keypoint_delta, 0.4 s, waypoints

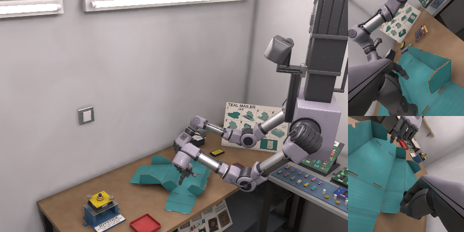R 55 1041 1785, -25 96 13, -59 -4 -81, 0, tips 15 41 124, 21 50 125, 5 44 71, -11 40 63, -27 38 57. L 71 1030 1517, -20 96 19, -44 8 -90, 41, tips 15 -8 124, 24 -85 126, 5 -43 74, -11 -40 66, -27 -38 59. Base. Camera 1119, 1 40 92, 100 -2 0

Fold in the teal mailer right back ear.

R457515504500498509496497512t501504499i500495498m500500498r500501499l500501499 L496536566512504483534511481t500500500i500499500m500500500r500500500l500500500 B500499500
